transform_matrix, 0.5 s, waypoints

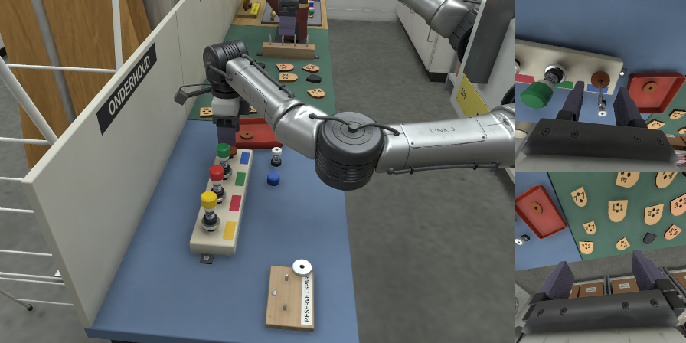R 528 -227 242, 0 0 -100, 0 -100 0, 94. L 639 103 98, 0 0 -100, 0 -100 0, 49. Camera 497 900 608, 8 -79 -61, -99 -10 1
right matrix: 1.000 -0.001 0.000 0.528 -0.001 -1.000 0.000 -0.227 0.000 0.000 -1.000 0.242; gripper: 0.094
left matrix: 1.000 -0.002 -0.001 0.639 -0.002 -1.000 -0.003 0.103 -0.001 0.003 -1.000 0.098; gripper: 0.049

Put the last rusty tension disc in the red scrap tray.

right matrix: 1.000 -0.001 0.000 0.528 -0.001 -1.000 0.000 -0.228 0.000 0.000 -1.000 0.242
left matrix: 1.000 -0.001 0.001 0.639 -0.001 -1.000 -0.002 0.103 0.001 0.002 -1.000 0.059
